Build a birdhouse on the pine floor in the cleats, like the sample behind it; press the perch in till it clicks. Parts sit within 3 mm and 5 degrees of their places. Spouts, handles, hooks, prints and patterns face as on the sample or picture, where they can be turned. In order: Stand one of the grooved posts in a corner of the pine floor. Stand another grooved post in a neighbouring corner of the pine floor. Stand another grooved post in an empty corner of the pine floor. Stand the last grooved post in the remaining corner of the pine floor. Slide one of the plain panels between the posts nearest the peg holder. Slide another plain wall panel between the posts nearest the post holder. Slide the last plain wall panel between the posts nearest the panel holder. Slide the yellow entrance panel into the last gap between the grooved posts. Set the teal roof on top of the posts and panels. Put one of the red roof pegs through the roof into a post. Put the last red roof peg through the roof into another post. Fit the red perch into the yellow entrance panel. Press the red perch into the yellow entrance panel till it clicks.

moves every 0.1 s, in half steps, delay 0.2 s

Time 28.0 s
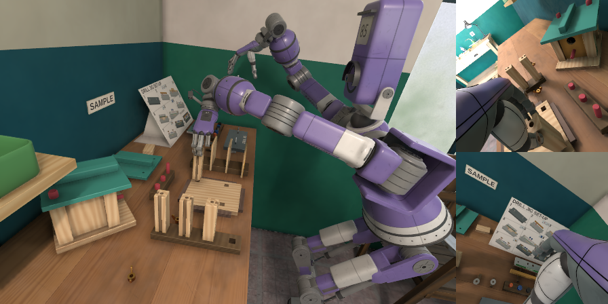C527 R519537514500600500408500539096t515488623i521606624m504606625r487607622e588539536 L485593433499600500513500599023t516471624i523433625m506433625r490458556e542548406

R500500500 L500530500e493518492
L500534500e491522495
L498532501e493518498
L498532501
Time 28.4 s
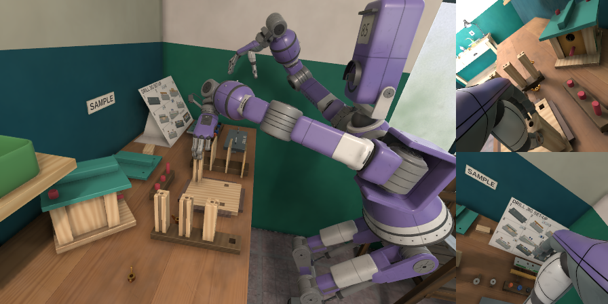C527 R520537514500600500408500539096t515488623i521606624m504606625r487607622e589539536 L485596433498600500512500599023t516471623i523433625m506433624r490458556e541550404

hold
hold
hold
L498516501t503471489i499515496m499513495r500499500
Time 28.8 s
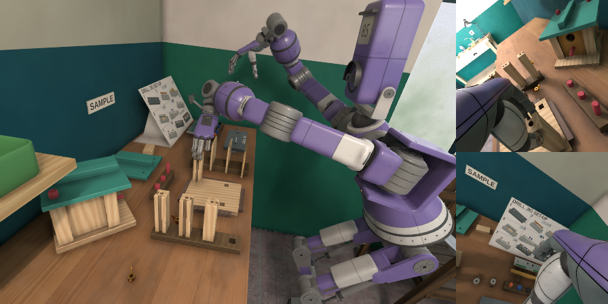C527 R520537514500600500408500539096t515488623i521606624m504606625r487607622e589539536 L485596433498600500512500599023t516471623i523433625m506433624r490458556e541550404

L498506501t501490498i500505499m500505499
L498504501t500501500i500499500m500499500r500501500
Lt500501500r500501500
Lt500501500i499498500m500498500
L500500500t500501500i500498500m500498500
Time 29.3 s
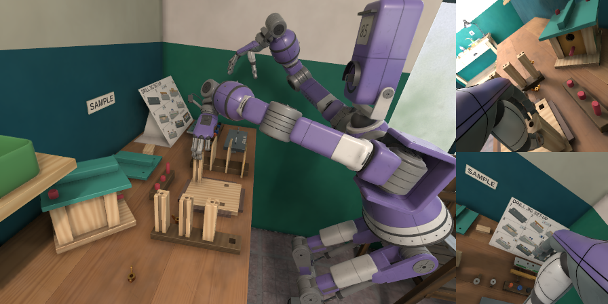C527 R519537514500600500408500539096t515488623i521606624m504606625r487607622e588539536 L485596433499600500512500599027t515473624i524432625m506432625r490458556e541550405

L500486500t500506500i500494500m500494500r500500502
L499466498t500508500i500494500m500494500r500501505e508474510
L501450491t500506500i500497500m500496501r500501507e510460504
L500446478t500502500m500500501r500502506e507454486
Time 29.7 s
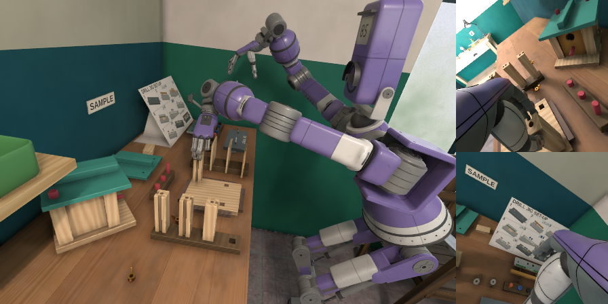C527 R519537514500600500408500539096t515488623i521606624m504606625r487607622e589539536 L485594433499600500512500599034t515477624i523428625m506428624r490458557e542548405

L498464447r500501505e492456441
L498484415e481462398
L499502395501500497500e483474380
L499504389r500500501e492478383
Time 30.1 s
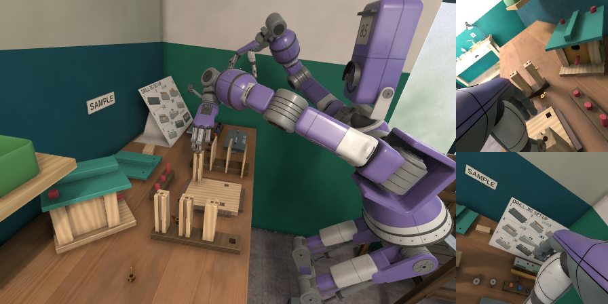C527 R519537514500600500408500539096t515488623i521606624m504606625r487607622e589539536 L484585422499600500513500599040t515481624i523426625m506426625r490460565e541539394

L499504389e505474393
L501504388e513472402
L500504386e516482405
L499504384e519490406
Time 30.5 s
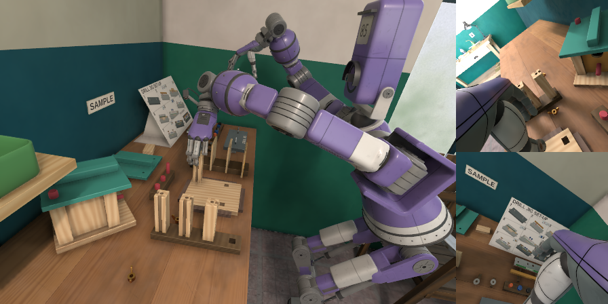C527 R519537514500600500408500539096t515488623i521606624m504606625r487607622e589539536 L484586399500600501513499599039t515481624i523426625m506426625r490460566e541534371

L498504391
L499502395
L500504418
L498502447
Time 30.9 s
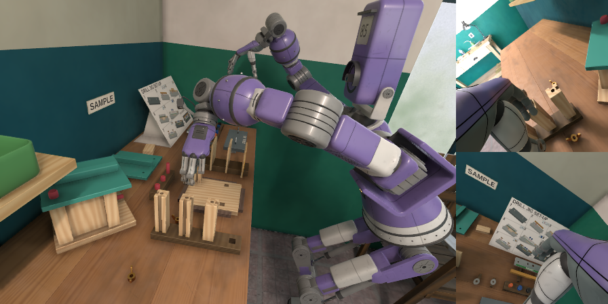C527 R519537514500600500408500539096t515488623i521606624m504606625r487607622e589539536 L484587378500600501513499599039t515481624i523426625m506426625r490460566e545533353

L498502473
hold
hold
L501500502500502500500
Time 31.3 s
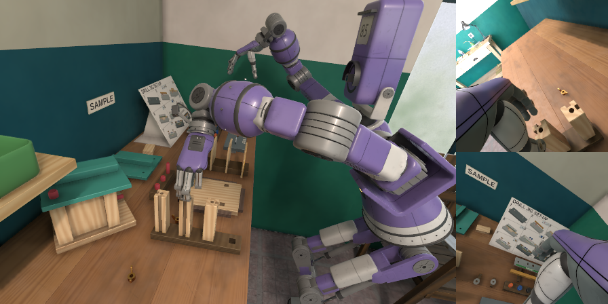C527 R519537514500600500408500539096t515488623i521606624m504606625r487607622e589539536 L484587368500600501513499599039t515481624i523426625m506426625r490460566e546534348

hold
hold
L500516500
L500532500498498501500t500498500i500502500m500503500
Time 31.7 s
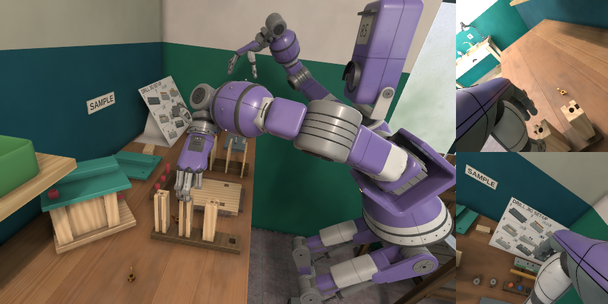C527 R519537514500600500408500539096t515488623i521606624m504606625r487607622e589539536 L484587369500600501514499599039t515481624i523426625m506426625r490460566e547534347

L500542500t500496500i500504500m500504500
L501540502
L500526500t500500501i500499500m500501500
Lt500491498i500504499m500505498r500499499
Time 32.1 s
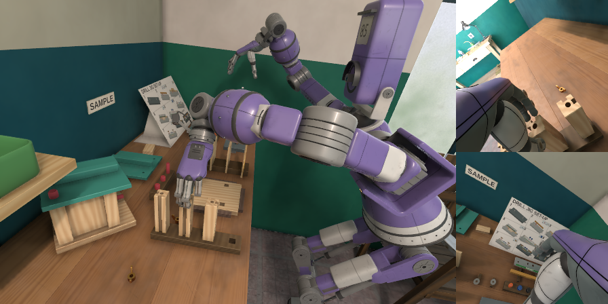C527 R519537514500600500408500539096t515488623i521606624m504606625r487607622e589539536 L484596369500600500513500599033t515477624i523430625m506430625r490460566e545537347

Lt500499500i500501500m500501500r500500501
Lt500494499i500503500m500503499r500499500
Lt501484496i499508499m500509498r500500498
Lt503468489i499515496m500516494
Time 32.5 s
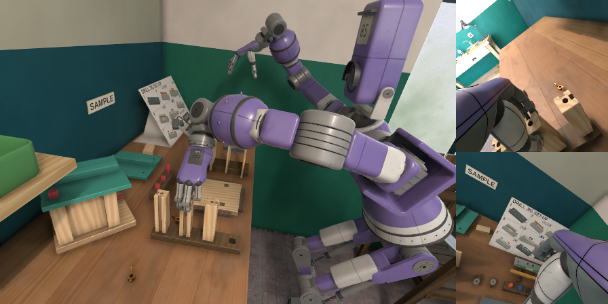C527 R519537514500600500408500539096t515488623i521606624m504606625r487607622e589539536 L484596369500600500513500599029t515475624i523431625m506432625r490460566e545538347

Lt504463484i498518494m499518492r500500497
Lr500500497
Lt504463483i498520493m499521491r500500497
Lr500500497
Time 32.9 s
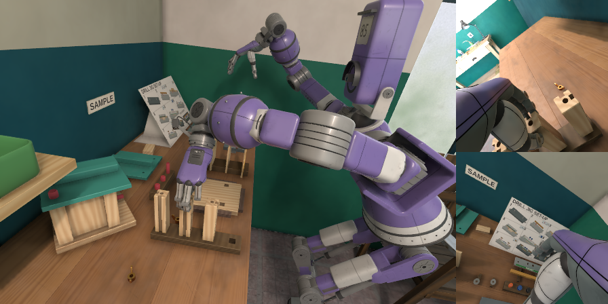C527 R519537514500600500408500539096t515488623i521606624m504606625r487607622e589539536 L484596369500600500513500599023t516471624i523432625m505433625r490459562e545538347

Lr500500497
hold
L500498500r500499497
L500484500
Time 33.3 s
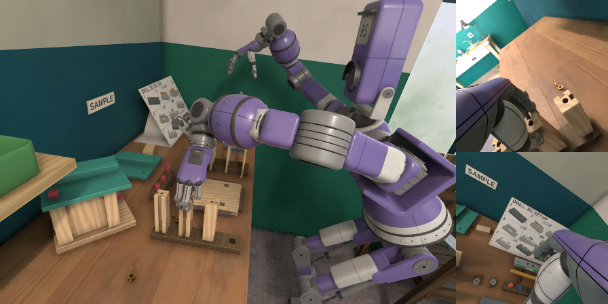C527 R519537514500600500408500539096t515488623i521606624m504606625r487607622e589539536 L484596369500600500513500599023t516472624i525433625m508433625r490460559e545538347

L501468502500502500500
L504460511500508500500r500499499
L511462522500516500500
L517476536500526500500
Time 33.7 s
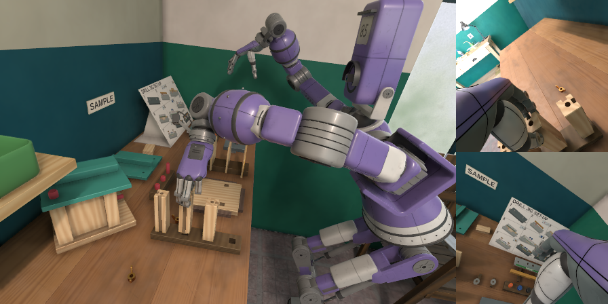C527 R519537514500600500408500539096t515488623i521606624m504606625r487607622e589539536 L484591369500600500515500599023t516472624i525433625m508433625r490458557e546536347

L520492546500534500500
L523502553501540497500
L523502553502540499500e507488497
L523502553500538500500
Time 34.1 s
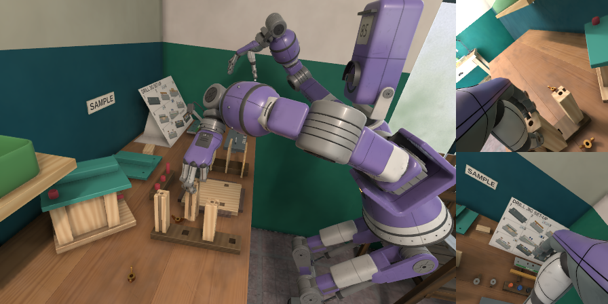C527 R519537514500600500408500539096t515488623i521606624m504606625r487607622e589539536 L488588378500600500537500593023t516472624i525433625m508433625r490458556e548533346

L523502553500538500500
L523502553502540499500
L524502551502540499500
L524502551500538500500
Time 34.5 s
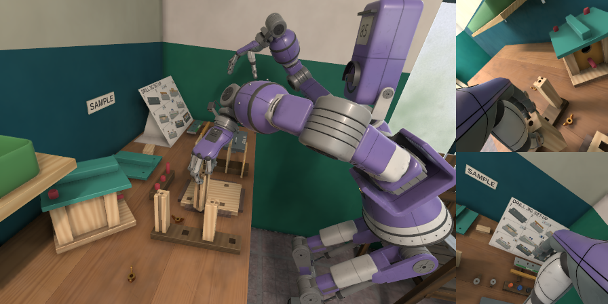C527 R519537514500600500408500539096t515488623i521606624m504606625r487607622e588539536 L493588390500600500562500579023t516472624i525433625m508433625r490458556e549532346

L525504552500538500500t505462482r500499500
L525504552500538500500
L523504553502540499500e494512500
L523504551502538499500
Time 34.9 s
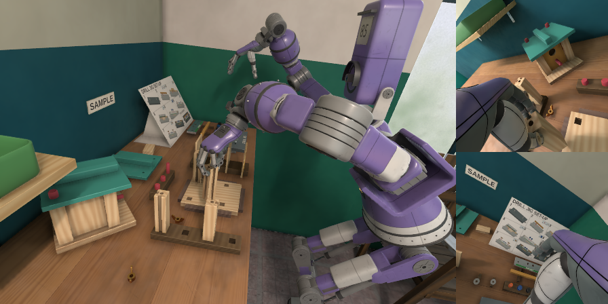C527 R519537514500600500408500539096t515488623i521606624m504606625r487607622e588539536 L498589400500600500581500558023t516472624i525433625m508433625r490457556e548532346

L525504552500540500500
L525502552500540500500
L524502551502538499500
L525504552502538499500
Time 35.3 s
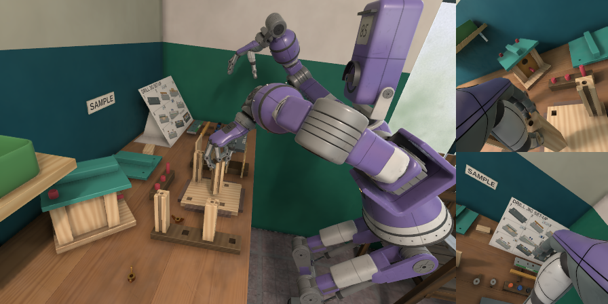C527 R519537514500600500408500539096t515488623i521606624m504606625r487607622e589539536 L503590411500600500595500533023t516472624i525433625m508433625r490457556e547533347

L525504552500538500500
L525502552500540500500e496498512
L522502549500538500500e497496510
L519502542502532499500
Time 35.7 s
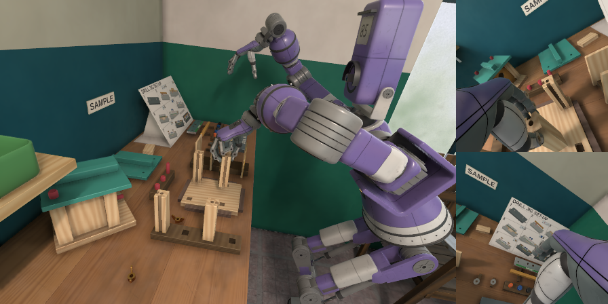C527 R519537514500600500408500539096t515488623i521606624m504606625r487607622e589539536 L509590422500600500600500505023t516472624i525433625m508433625r490457556e546534349

L515502533502524499500
L509502518
L502500506500504500500
hold
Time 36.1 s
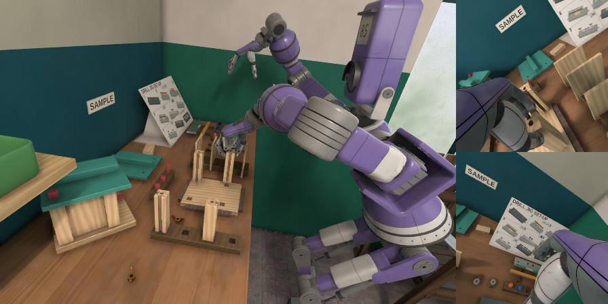C527 R519537514500600500408500539096t515488623i521606624m504606625r487607622e589539536 L512591429500600500599500487023t516472624i525433625m508433625r490457556e545534351

hold
L498506494
L497512493
L497514493t506462482
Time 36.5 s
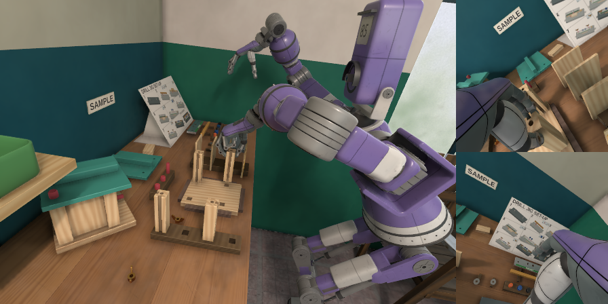C527 R519537514500600500408500539096t515488623i521606624m504606625r487607622e589539536 L512591429500600500599500487023t516472624i525433625m508433625r490457556e545534350

L499512498
L500516500
L500522500
L500526500
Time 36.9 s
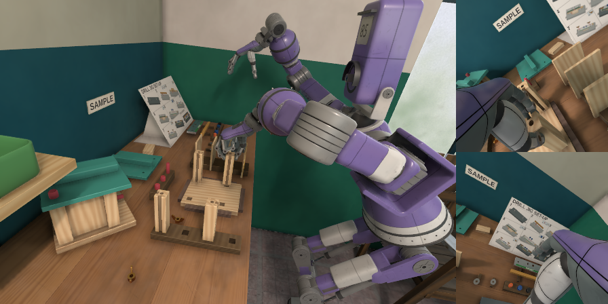C527 R519537514500600500408500539096t515488623i521606624m504606625r487607622e589539536 L511594428500600500599500487023t518472624i525433625m508434625r490457556e545536350

L502532499
L502534499
L499534498
L499532498t503462483m498519492
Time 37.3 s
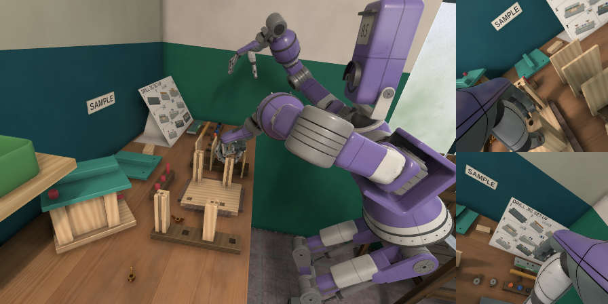C527 R520537514500600500408500539096t515488623i521606624m504606625r487607622e589539536 L511597428499600501599501487023t517472624i525433625m508434625r490457556e544538350

hold
hold
L499518498t502470489i497514496m498515495
L501506497t501490497i499505499m499505498e501494504
L499504498t500501500i501500500m501500500
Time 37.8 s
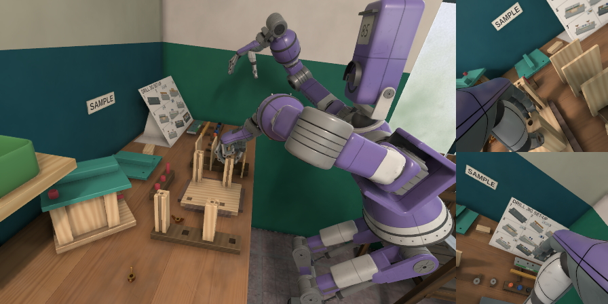C527 R520537514500600500408500539096t515488623i521606624m504606625r487607622e589539536 L511597428500600501599500487024t516472624i524433625m507434625r490457556e544538350

L499504498i501499500m501499500
Lt500501500i500498500m501498500
L502500499t500501500i500498500m500498500
L500486500t500506500i500494500m500494500r500501501
L499468498t499507500i500493500m499493500r500501505
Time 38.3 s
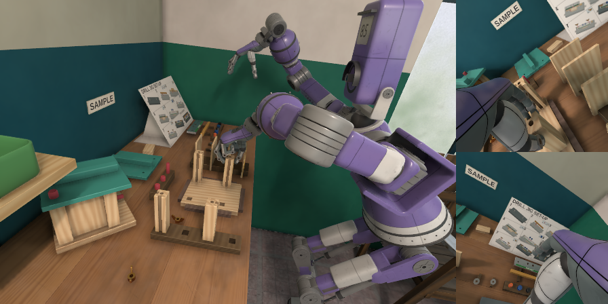C527 R519537514500600500408500539096t515488623i521606624m504606625r487607622e589539536 L511597428500600500599500487028t517475624i524431625m508432625r490457556e544537350

L495448493t499505500i499495500m499495500r500503507
L490442487i499499500m499499500r500502507
L473458465i499502500r500501505e509510468
L455482440r500500503
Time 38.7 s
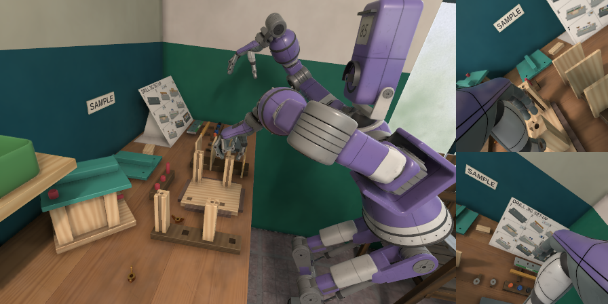C527 R519537514500600500408500539096t515488623i521606624m504606625r487607622e589539536 L511588427500600500599500487041t516481624i524424625m507425625r490460563e546534348

L440500420
L434502414
L433504413
L430504411e523522454
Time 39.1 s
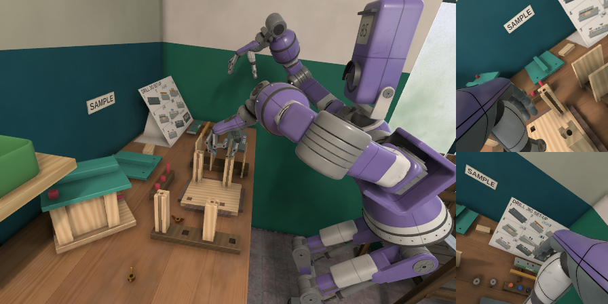C527 R519537514500600500408500539096t515488623i521606624m504606625r487607622e589539536 L501586415501600500599499487040t516481624i523426625m507426625r490460565e549540337

L433504413e522514463
L432502411
L435504412
L432504411
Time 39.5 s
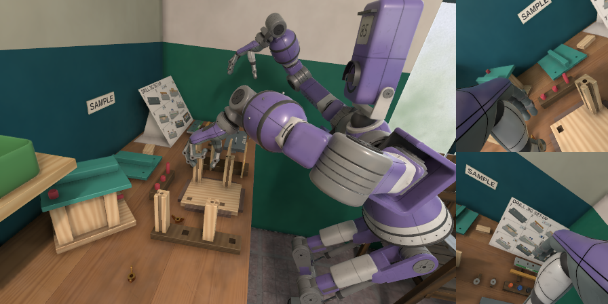C527 R519537514500600500408500539096t515488623i521606624m504606625r487607622e589539536 L487586396501600500599499487040t516481624i523426625m506426625r490460566e553544329

L434504414
L438504419
L452502437501500502500e501506497
L469502461
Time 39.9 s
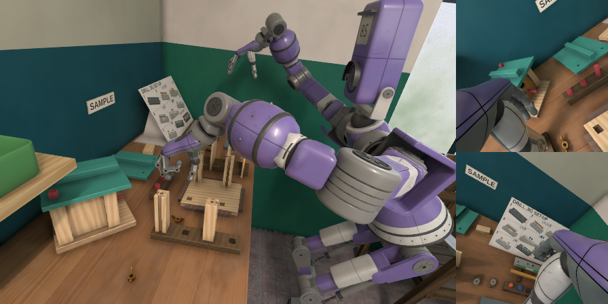C527 R519537514500600500408500539096t515488623i521606624m504606625r487607622e589539536 L473587378501600500599499487040t516481624i523426625m506426625r490460566e554548327

L486500480
hold
hold
hold
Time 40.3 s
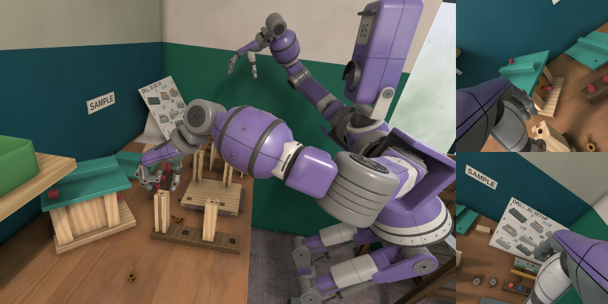C527 R519537514500600500408500539096t515488623i521606624m504606625r487607622e589539536 L467587370500600501599500487040t516481624i523426625m506426625r490460566e554549327

L501516502498500501500
L501534502t499498500i500502500m500502500
L501544502t499496500i500504500m500504500
L500540500
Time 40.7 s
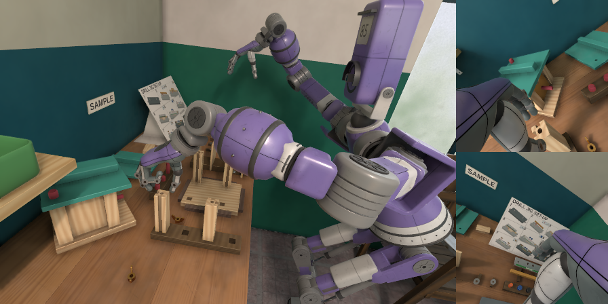C527 R519537514500600500408500539096t515488623i521606624m504606625r487607622e589539536 L467590371500600500599500487039t515481624i523427625m506426625r490460566e554550326

L500524500t500500501i500500501m500500501
Lt501491499i500503500m500504500r500500499
Lt500499500i500501500m500501500r500500501
L500500500t501494499i500504499m500503499r499500500
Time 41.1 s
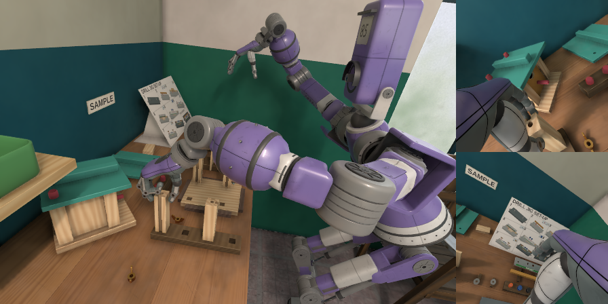C527 R519537514500600500408500539096t515488623i521606624m504606625r487607622e589539536 L467596371500600500599500487033t515477624i523429626m506429625r490460565e554552326

Lt501483496i499510498m499509497r500500498
Lt503468488i498517495m499516494r500500497
Lt504463483i498520493m499519492
Lr500500497
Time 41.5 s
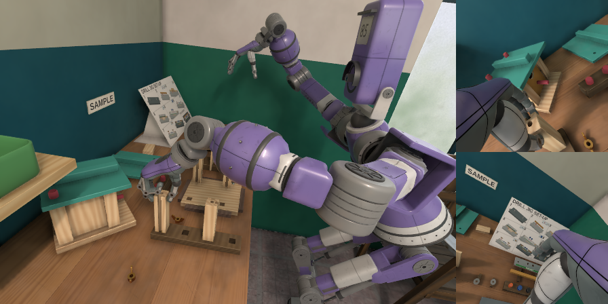C527 R519537514500600500408500539096t515488623i521606624m504606625r487607622e589539536 L467596371500600500599500487025t515472624i523433625m506433624r490460564e554552326

Lt504463483i498521493m499519492
Lr500500497
Lr500499497
hold
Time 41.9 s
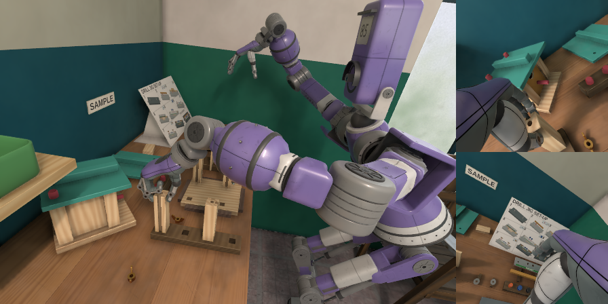C527 R519537514500600500408500539096t515488623i521606624m504606625r487607622e589539536 L467596371500600500599500487023t515471624i524433625m505433624r490460561e554552326

L500498500r500499497
L500484500
L501470502500502500500
L504460509500508500500r500499499
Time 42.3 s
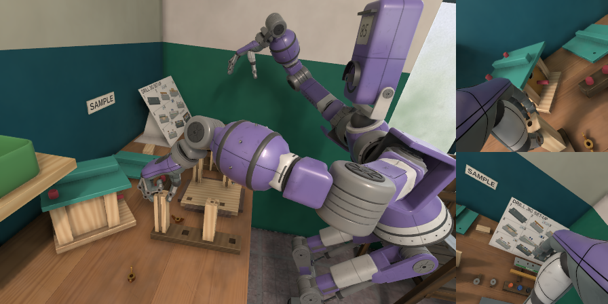C527 R519537514500600500408500539096t515488623i521606624m504606625r487607622e589539536 L467595371500600500599500487023t515472624i524433625m505433625r490458557e554552326

L507462519500516500500e503482503
L512476530500528500500
L517490538500536500500
L521500541500538500500
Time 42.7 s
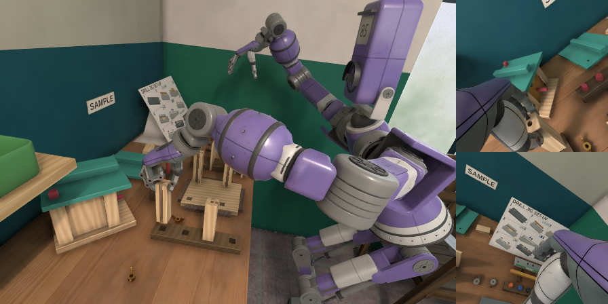C527 R519537514500600500408500539096t515488623i521606624m504606625r487607622e589539536 L469588374500600500597500475023t515472624i524433625m505433625r490457556e554549326

L522502539502538499500
L525502535502538499500
L528502532502540499500
L533502528500540500500
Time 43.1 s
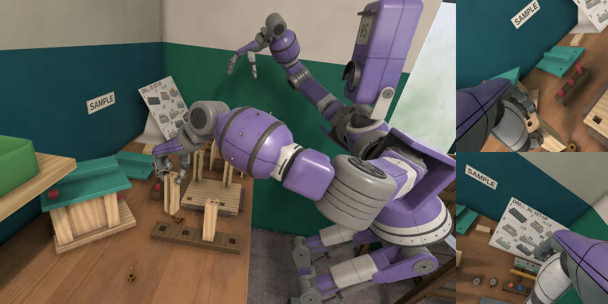C527 R519537514500600500408500539096t515488623i521606624m504606625r487607622e589539536 L473588382500600500586500450023t515472624i524433625m505433625r490457556e554551326

L536504526500540500500
L539504523500538500500e504502494
L540504521500538500500
L540502521500538500500
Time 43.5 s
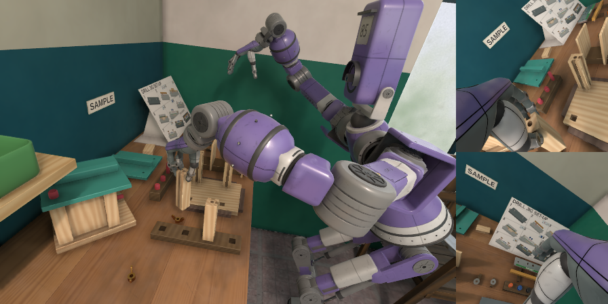C527 R519537514500600500408500539096t515488623i521606624m504606625r487607622e589539536 L482589388500600500566500425023t515472624i524433625m505433625r490457556e554553325

L543504522501540497500
L540504521501538497500
L540504521500538500500
L541504522500538500500
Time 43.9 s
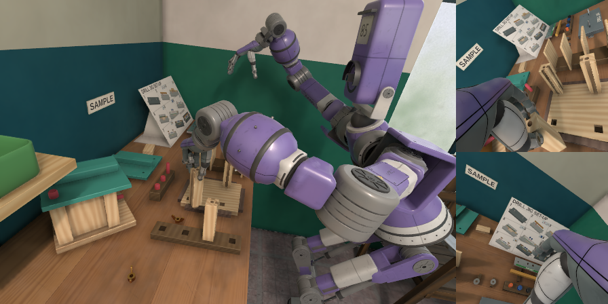C527 R519537514500600500408500539096t515488623i521606624m504606625r487607622e589538536 L489589392500600500546500411023t515472624i524433625m505433625r490457556e555554324

L541504522500540500500
L541502522500540500500
L540504521499540498500e492500507
L540502521499538498500e492498507
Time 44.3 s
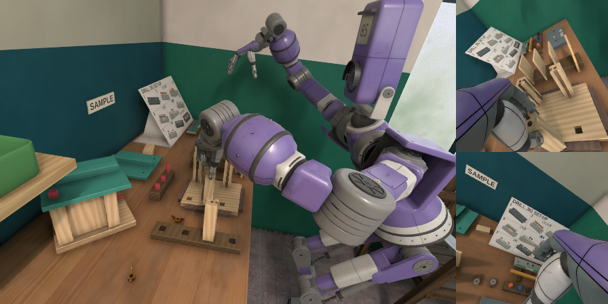C527 R519537514500600500408500539096t515488623i521606624m504606625r487607622e589538536 L498590397499600500519500402023t515472624i524433625m505433625r490457556e554556325

L539502521500536500500e491500510
L533504517500532500500
L527502513502524499500
L516502507502514499500
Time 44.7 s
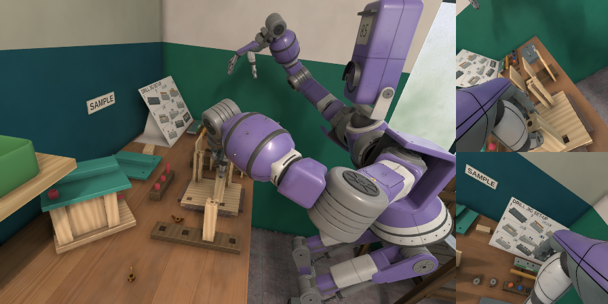C527 R519537514500600500408500539096t515488623i521606624m504606625r487607622e589539536 L506591401500600500493500400023t515472624i524433625m505433625r490457556e552556327

L505500502
L500500500499500498500i497522492m500519492r500499499
hold
hold
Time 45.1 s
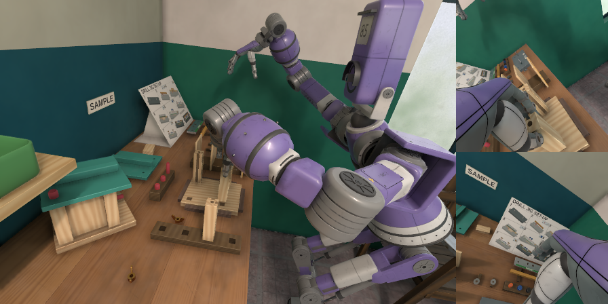C527 R519537514500600500408500539096t515488623i521606624m504606625r487607622e589539536 L508591402500600501487501401023t515472624i524433625m506433625r490457556e552557327

L500506500
L500512500497498499500
L500514500
L500512500
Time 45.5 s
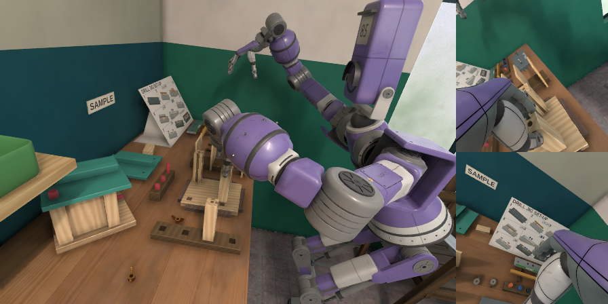C527 R519537514500600500408500539096t515488623i521606624m504606625r487607622e589539536 L508592402501600499488500401023t515472624i524434625m506433625r490456555e552557327

L500516500
L500522500
L500526500
L501534497499500498500
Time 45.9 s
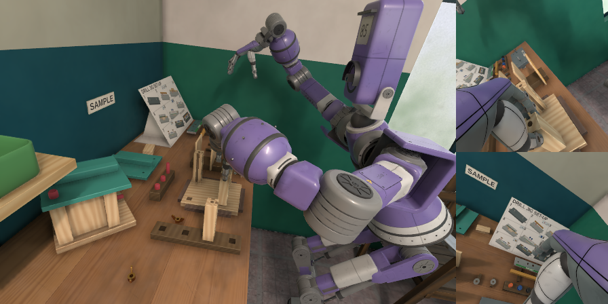C527 R519537514500600500408500539096t515488623i521606624m504606625r487607622e589539536 L508595402501600500488500401023t515472624i524434625m506433625r490456555e552559327

L499538498
L499536498
Li497519493
L499532498
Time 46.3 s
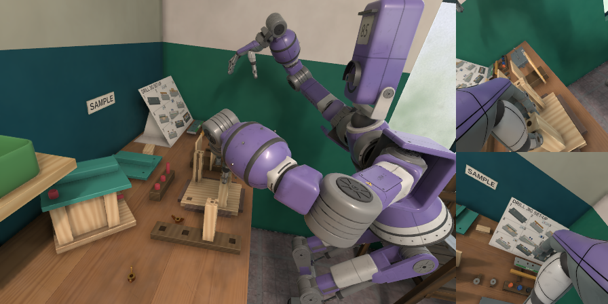C527 R520537514500600500408500539096t515488623i521606624m504606625r487607622e589539536 L508597402500600501488501401023t515472623i524434625m506434624r490456555e552560327

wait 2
L499518498t504471489i498515496m500514495
L499506498t501490498i499505499m500505499e500496500
L500504500t500501500i500499500m499500500e502492499
Lt500501500m499499500
